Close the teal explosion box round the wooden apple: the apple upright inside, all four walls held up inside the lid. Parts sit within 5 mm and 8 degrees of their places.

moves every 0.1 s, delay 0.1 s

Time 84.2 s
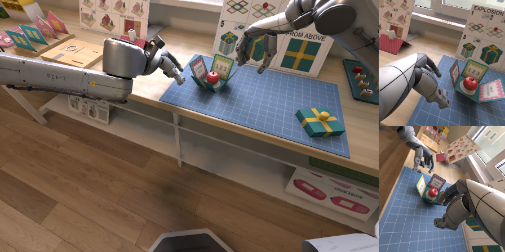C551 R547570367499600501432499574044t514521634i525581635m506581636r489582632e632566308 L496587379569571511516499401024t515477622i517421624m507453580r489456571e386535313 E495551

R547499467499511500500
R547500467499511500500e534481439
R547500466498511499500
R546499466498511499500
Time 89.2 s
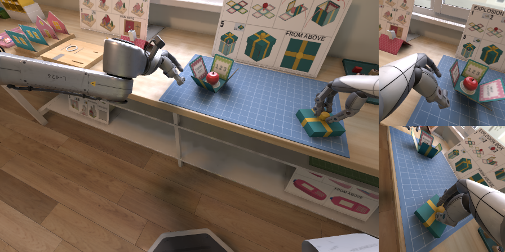C551 R596588334500600500463500593014t516535634i525565635m506565636r489560632e655531236 L496587380569571511516499401024t515477622i517421624m507453580r489456571e386535314 E495551

R501470499501493503500t500511497i498493498e502515501
R500461499501491504500t501513497i498492498e502512502
R499456499501490505500t501513496
R497455501501490506500t501516495i498491497
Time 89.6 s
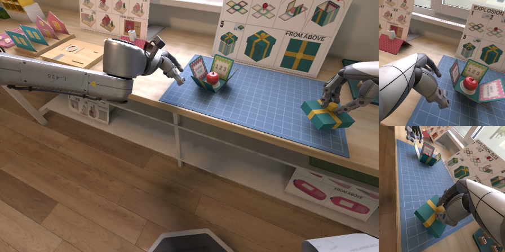C551 R596577334496600502455497589014t516535634i525565635m506566635r489560632e656537235 L496587380569571511516499401024t515477622i517421624m507453580r489456571e386535314 E495551

R491464507501490505500t501518494i498490496m500493497
R486476513501491504500t501519493i498489496m500492497
R485488514501494503500t501519493
R487495511501497502500t501518493
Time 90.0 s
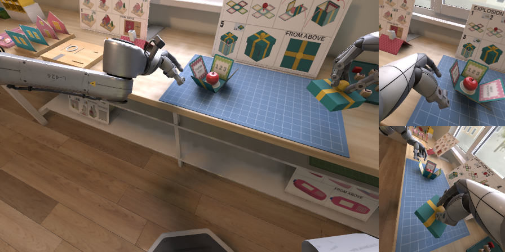C551 R593563337488599502444492582013t516536634i525565635m506566635r489560632e655534241 L496587380569571511516500401024t515477622i517421624m507453580r489456571e386535314 E495551

R493499505500499501500t501518494
R497499500t500511497i499492498m500494498
Rt500512497
Rt500512497
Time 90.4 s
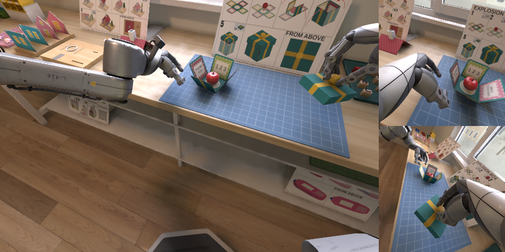C551 R589562340487599502442491581013t516536633i525565635m507566635r489560632e655531244 L496587379569571511516499401024t515477622i517421624m507453580r489456571e386535313 E495551

Rt500513496i499493497
Rt500513496
R498499499t500513496
Rt500513496
